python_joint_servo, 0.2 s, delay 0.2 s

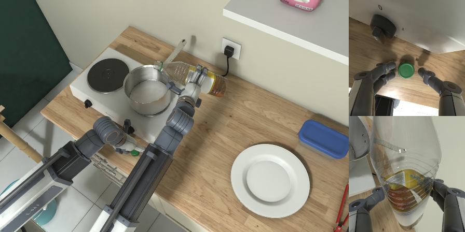R joints -2 102 184 33 -37 -7, 854 -63 212, 87 36 -33, 45 -32 83, 74, tips 0 -46 145, 12 43 146, -12 46 147. L joints -16 101 65 0 -89 125, 559 25 22, 21 -5 -98, 32 -94 12, 46, tips 0 32 145, 12 -31 146, -12 -32 146. Torso joints 566. Camera 307 -434 1067, 38 34 -86, 57 -82 -7
right.servo_j([-0.033, 1.784, 0.184, 0.578, -0.652, -0.115])
right.gripper.move(0.074)
right.move_thumb(0.000, -0.046, 0.145)
right.move_index(0.012, 0.043, 0.146)
right.move_middle(-0.012, 0.046, 0.147)
left.servo_j([-0.280, 1.769, 0.065, -0.005, -1.554, 2.184])
left.gripper.move(0.046)
left.move_thumb(0.000, 0.032, 0.145)
left.move_index(0.012, -0.031, 0.146)
left.move_middle(-0.012, -0.032, 0.146)
torso.move(0.566)

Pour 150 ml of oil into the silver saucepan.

right.servo_j([-0.061, 1.794, 0.170, 0.469, -0.572, -0.226])
right.gripper.move(0.059)
right.move_thumb(0.000, -0.013, 0.139)
right.move_index(0.012, 0.015, 0.142)
right.move_middle(-0.012, 0.018, 0.143)
left.servo_j([-0.279, 1.791, 0.066, -0.004, -1.575, 2.183])
left.gripper.move(0.049)
left.move_middle(-0.012, -0.036, 0.147)
